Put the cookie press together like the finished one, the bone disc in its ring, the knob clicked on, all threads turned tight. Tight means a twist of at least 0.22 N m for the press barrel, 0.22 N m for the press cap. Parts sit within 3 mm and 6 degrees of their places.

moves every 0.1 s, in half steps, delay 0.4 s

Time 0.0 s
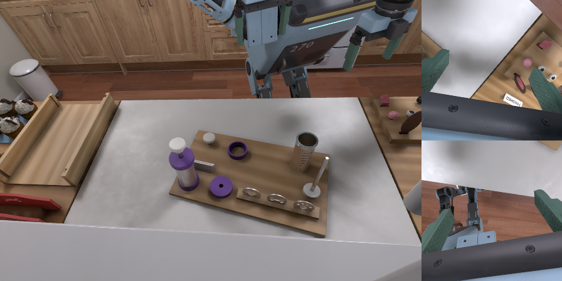C550 R525585406500600499404499471110e464546449 L595601392500600500595500530110e660559430

hold
B501498499
B502494495
B505488490
B507482485
B509477481
B511473478
B512469474
B513466472
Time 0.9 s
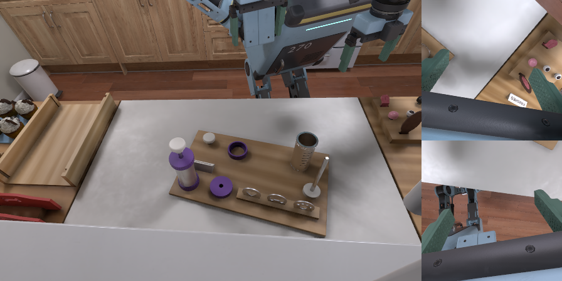C550 R520584405499600499404499473110e461546449 L590601389500600500596500528110e657559427

B513465471
B514465471
B514466471
B513467472
B511469475
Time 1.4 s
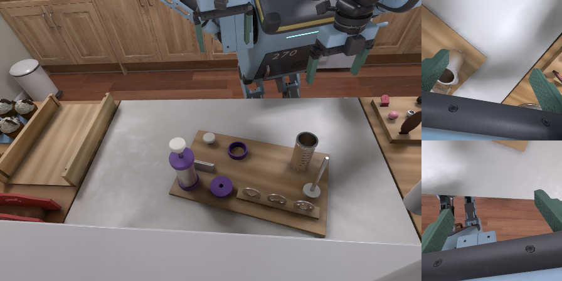C550 R497585400500600499402499482110e444546450 L566601378500600500598500519110e637559411

B510472477
B509477481
B507483485
B505488490
B503494494
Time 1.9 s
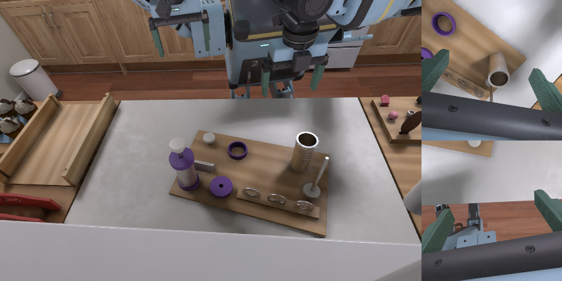C550 R471585398500600499400500492110e423546453 L537601369500600500600500509110e612559393

hold
hold
hold
hold
hold
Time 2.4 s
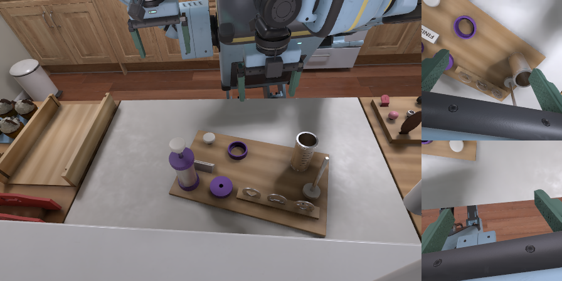C550 R461585398500600499400500497110e414546455 L525601366500600500600500504110e599559386

hold
hold
R488506490490500491500
R475512480479500481500
R464518472470500474500
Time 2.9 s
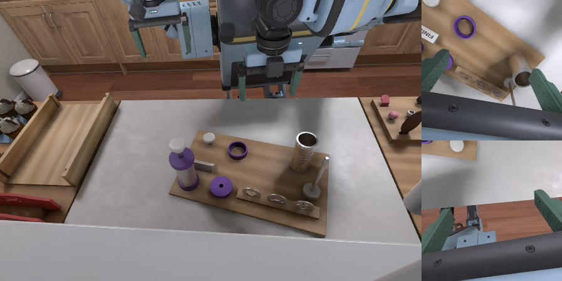C550 R461585398499600499400499497110e414546455 L526601366500600500600500505110e599559386

R463518470468502474500
R463518470469502472500 L500500500500500500460
R472514475472500477500 L505500504500498500460
R485510481478500483500 L508500507500496500460
R491508483482500484500 L512500508502496501460
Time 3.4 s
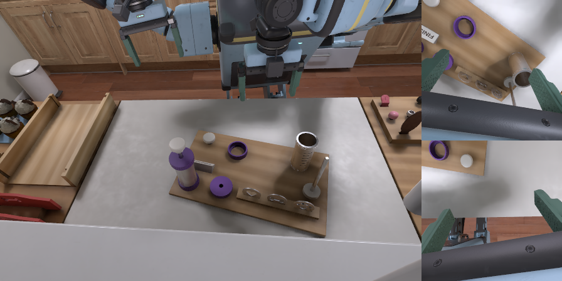C550 R456588393514597483401513495110e405559457 L526601366500600500600500504110e599559386

R491508483482500484500e508628406 L512500508502496501460
R491508483482500484500 L510500509502496499466
R489508488487500488500 L510500509500496500500
R493504496494500494500e513542471
Re509518478
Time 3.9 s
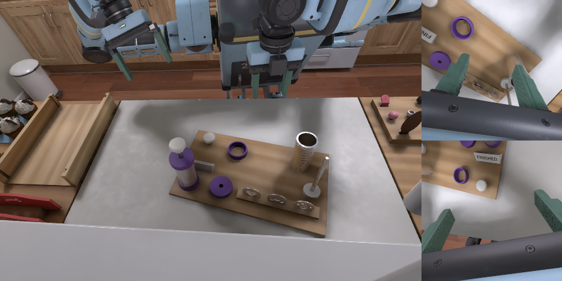C550 R451590387533586461406531490110e394598443 L528601367499600501600500507053e601558386

R502500501499500502462e505508485 L500500500
R519504487498500499500e502496492 L526500510502490499500
R545508468494500494500e503500489 L568500525506474500500
R568506462494500494500e502484486 L591500525508466502500
R575502466e497464489 L586500513508468502500
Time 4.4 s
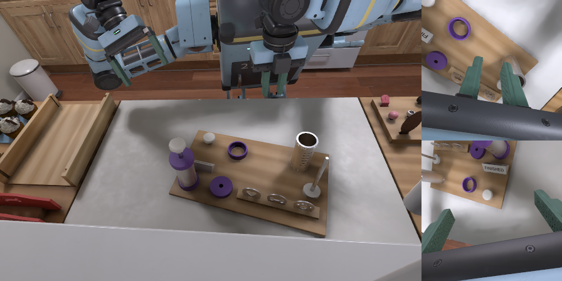C550 R449592385539580454408537487109e398616430 L529601368499600501600501509026e603558386

R571500473 L575500506506472502500
R577504473 L573508493506468502500
R598508467501500498500 L579524466510456503500
R612516461506500502500 L571542438511450505500e558530507
R614526461514500510500 L545556415508450507500e529534494
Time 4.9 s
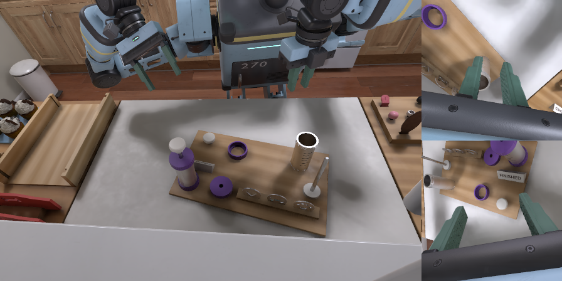C550 R464593377541577451409539486072e398612427 L548601373498600505594501533026e620558388

R608534468520500517500 L518562405506454506500e500538479
R605540471523500520500e595466408 L505564401505458506500e487540475
R605542469523498520500e579444434 L502564398503460505500e477538472
R605544469524498518500e573430451 L502564398502460507500
R604544469524500518500e577424459 L502560404502462507500
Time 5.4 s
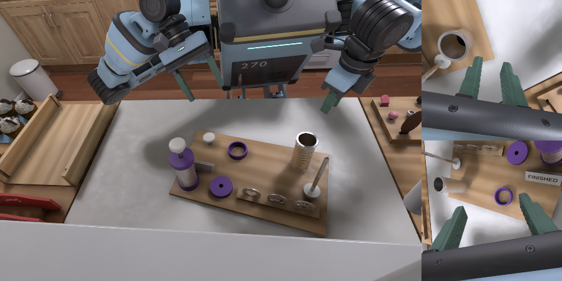C550 R492597367536582456407535488072e413607399 L564611358490599511573500569026e636564390

R602544468524500518500 L500552416502466507500
R604544469524500518500 L499540433501474504500
R605546471524498518500 L499530456499484502500
R599540471522498517500e613460480 L497514476498490501500e489508495
R585534476519500514500 L498504491e500506500
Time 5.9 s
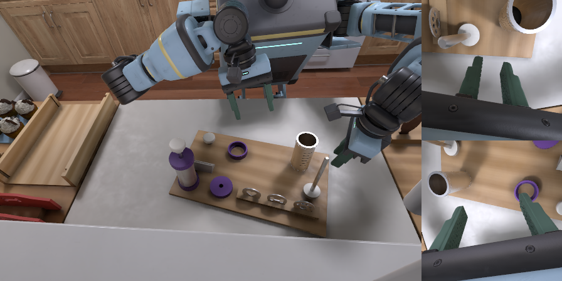C550 R520609359519595476402518495072e437592380 L565628332480598510542499591026e630576383

R567524480514500510500 Le500502500
R546520487511498505500
R526512491508500502500e533492502
hold
hold
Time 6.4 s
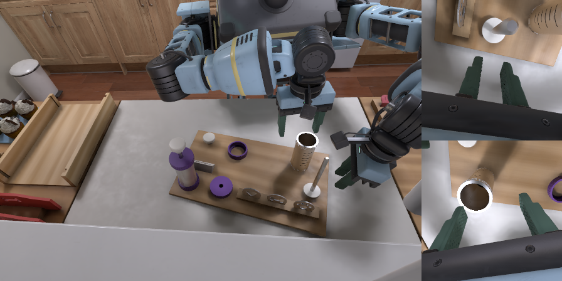C550 R545619351502600496400502497072e468585371 L565634324477597507531500595026e625581379

hold
R501500498
hold
R500504500
R498510499
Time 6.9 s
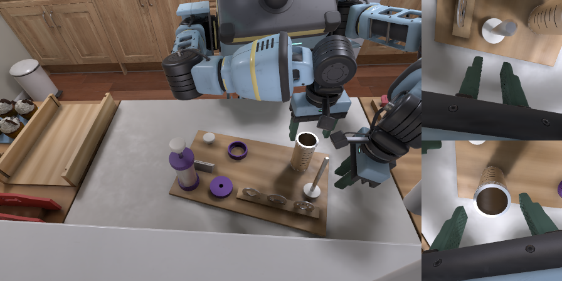C550 R550621350500600500400500497072e478584371 L565634324478597507531500595026e625581380

R498520499
R500532500
R502534501
R500526500
R500514500498500499468
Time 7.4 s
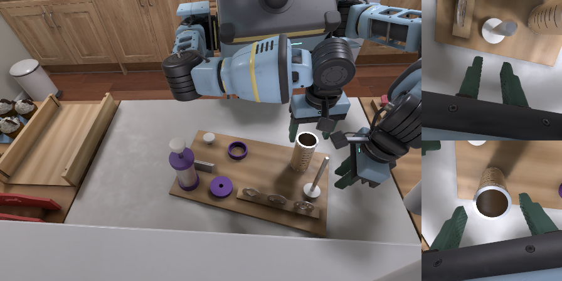C550 R550623349500600500400500497072e477585371 L565634324477597507531500595026e625581380

R499506502
hold
hold
hold
hold
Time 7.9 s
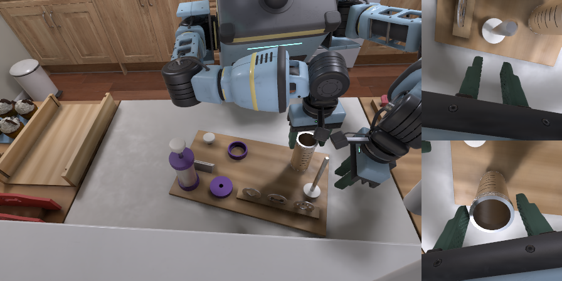C550 R550629349500600499400500497058e476588370 L565634324477597507531500595026e625581380

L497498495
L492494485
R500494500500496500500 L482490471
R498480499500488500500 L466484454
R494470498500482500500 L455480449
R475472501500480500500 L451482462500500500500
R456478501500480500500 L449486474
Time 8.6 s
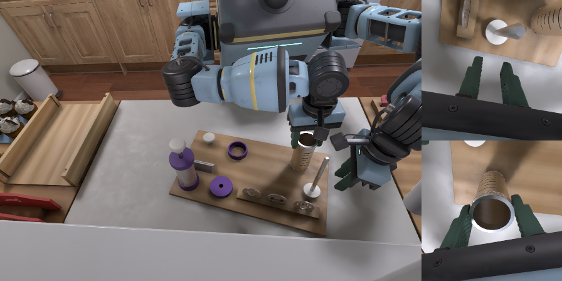C550 R550629349500600499400500496053e476588370 L564633321477597507531500595026e623581379

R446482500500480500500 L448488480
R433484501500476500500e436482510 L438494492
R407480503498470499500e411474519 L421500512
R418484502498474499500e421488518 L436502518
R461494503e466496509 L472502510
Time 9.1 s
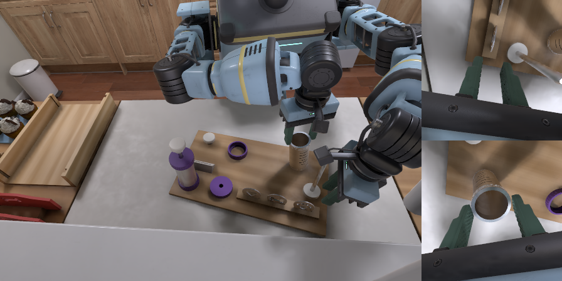C550 R544623350500600500402500479051e472586371 L551628311477597508531499595026e600583376

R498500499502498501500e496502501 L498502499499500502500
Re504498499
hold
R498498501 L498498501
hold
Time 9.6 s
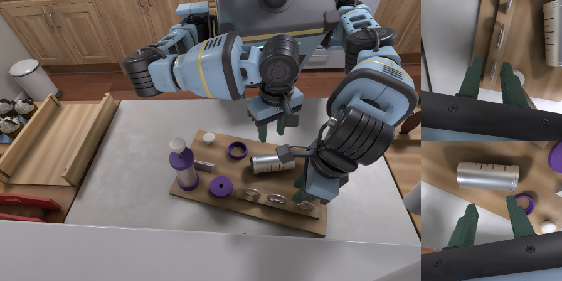C550 R527620350501600499408500462040e455583374 L538628313477597508531500595026e584585377

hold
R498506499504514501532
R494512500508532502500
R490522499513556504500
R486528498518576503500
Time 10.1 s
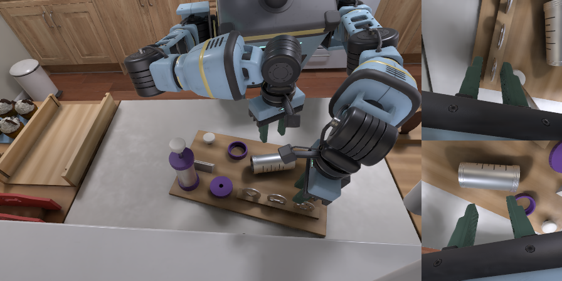C550 R528620350500600500408500462040e455582374 L538628313477597508531500595026e585585377

R485532500521586500500
R486532498520590498500e471514506
R489534497521592494500
R489532497519592491500
R489532495516592488500
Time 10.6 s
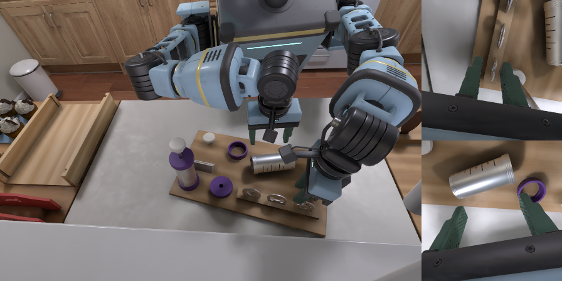C550 R525625350501599510400500509072e455585374 L538628313477597508531500595026e585585377

R490532493515590486500
R490528491511582485500e442516526
R492524491506572487500
R495516494505552491500
R497512497504532493500
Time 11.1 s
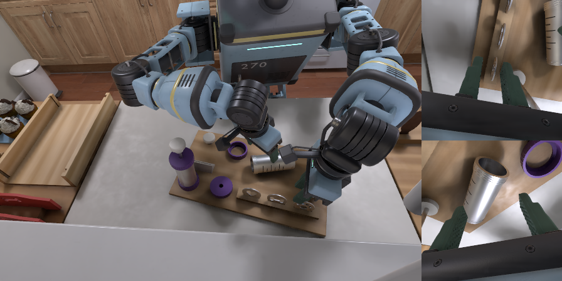C550 R522634349524596516443501582072e443591377 L538628313477597508531500595026e585585377

R499504496501514496500
hold
hold
hold
R506508502498500499500
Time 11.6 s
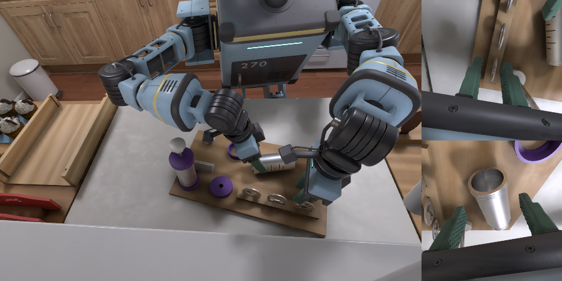C550 R521639347539592505490500599072e432595383 L538628313477597508531500595026e585585377

R510518503
R513526504500502500500
R514530502
R514532502
R514532502
R512528502
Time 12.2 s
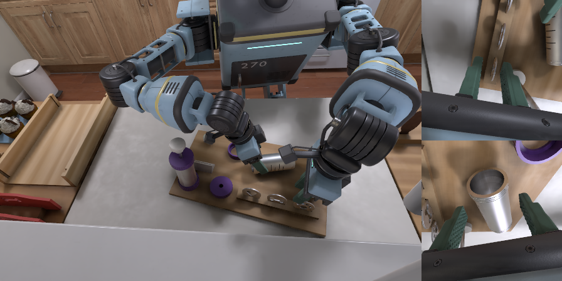C550 R522642347539592504490500599072e432596382 L538628313477597508531500595026e585585377

R508522500499500502468
R504512501
hold
hold
R500500500
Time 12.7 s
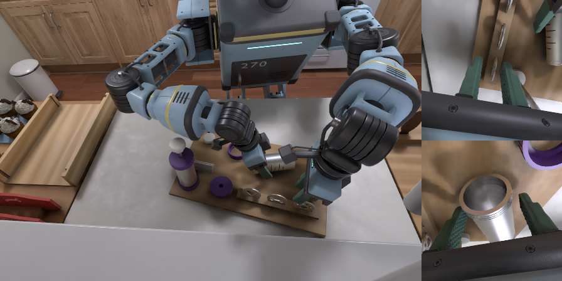C550 R526650348539592504491500600072e434599381 L538628313477597508531500595026e585585377

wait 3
R500498500500498500500
R498492501498490508500
R496482501496478520500
R492468500491462537500
R490456499482446551500e573432474
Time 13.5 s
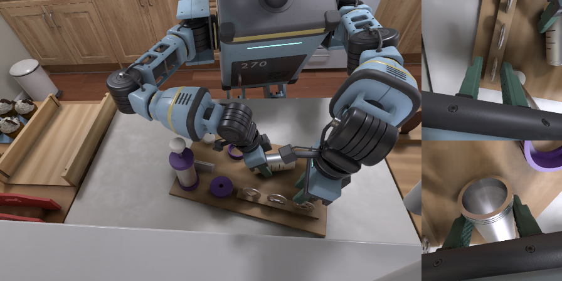C550 R526651348539592503490500600049e435600380 L538628313477597508531500595026e585585377

R490448497473438555500e581422481
R495446494467434555500e576426490
R509448497459434552500e576432496
R530450499454436547500e577434502
R556458502449436539500e582442506
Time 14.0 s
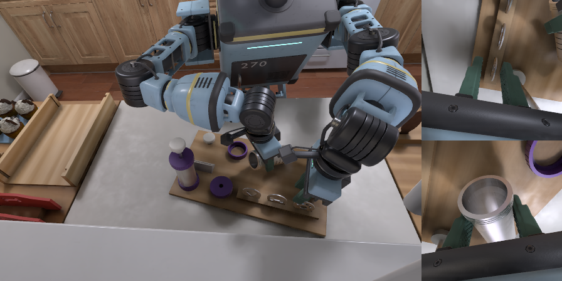C550 R524643348507600502458501591049e446591376 L538628313477597508531500595026e585585377

R574466504444436533500e583448510
R570482503440436526500e567460512
R556498500440436519500
R537508496445442510500
R522514496451450504500 L498500499
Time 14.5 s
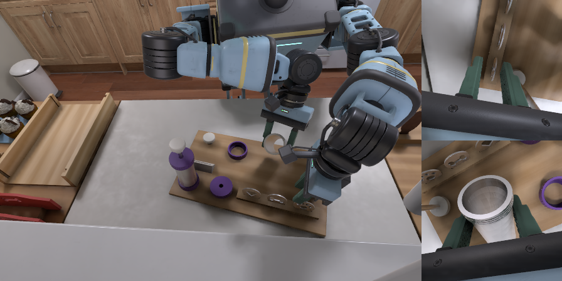C550 R532630347475585454413501549049e467572375 L538628313477597508531500595026e585585377

R511514497465464500500
R506508500478478497500
R502504499490490497500
hold
R500500500500500500500
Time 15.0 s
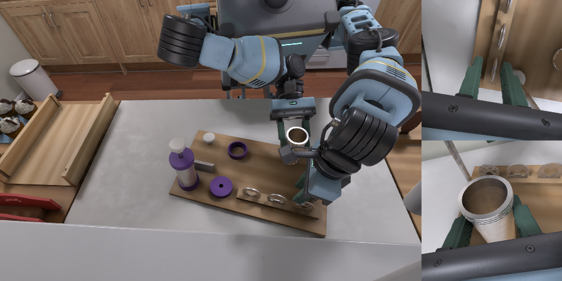C550 R543630347503547412400500497049e477567377 L538628313477597508531500595026e585585377

R500498500
hold
hold
hold
R499498498
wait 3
